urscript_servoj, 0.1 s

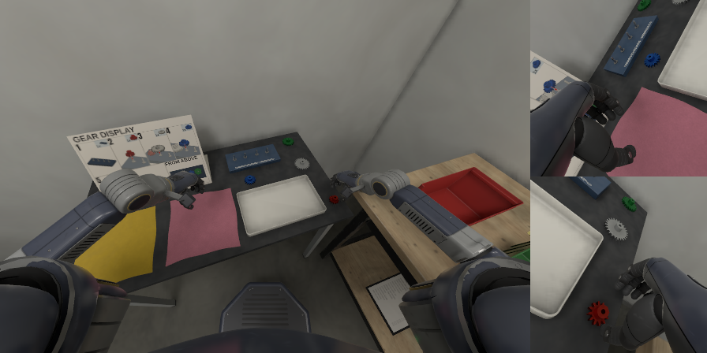R joints 79 61 -101 98 53 -48 9, 486 -292 68, 0 -1 -100, 96 29 0, 52, tips 15 13 124, 21 80 125, 4 80 125, -12 81 122, -28 83 109. L joints 84 65 -96 127 48 -68 30, 402 229 165, 0 0 -100, -97 25 0, 46, tips 15 -16 124, 21 -77 125, 4 -77 125, -12 -78 122, -28 -80 109. Torso joints 635. Base. Head 0 53. Camera 106 -1 669, 61 0 -80, 0 -100 0
servoj([1.3763, 1.0633, -1.7593, 1.7126, 0.9326, -0.8357, 0.1627]) # right
rq_move(117) # right
set_thumb([0.015, 0.013, 0.124]) # right
set_index([0.021, 0.080, 0.125]) # right
set_middle([0.004, 0.080, 0.125]) # right
set_ring([-0.012, 0.081, 0.122]) # right
set_little([-0.028, 0.083, 0.109]) # right
servoj([1.4630, 1.1275, -1.6723, 2.2154, 0.8454, -1.1865, 0.5157]) # left
rq_move(133) # left
set_thumb([0.015, -0.016, 0.124]) # left
set_index([0.021, -0.077, 0.125]) # left
set_middle([0.004, -0.077, 0.125]) # left
set_ring([-0.012, -0.078, 0.122]) # left
set_little([-0.028, -0.080, 0.109]) # left
set_torso([0.635])
set_base([0.000, 0.000, 0.0000])
set_head([0.0011, 0.9187])

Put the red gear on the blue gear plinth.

servoj([1.3842, 1.0530, -1.7834, 1.6818, 0.9647, -0.7969, 0.0904]) # right
rq_move(116) # right
set_index([0.021, 0.081, 0.125]) # right
set_little([-0.027, 0.084, 0.109]) # right
set_little([-0.027, -0.080, 0.109]) # left
set_base([0.000, 0.000, -0.0001])
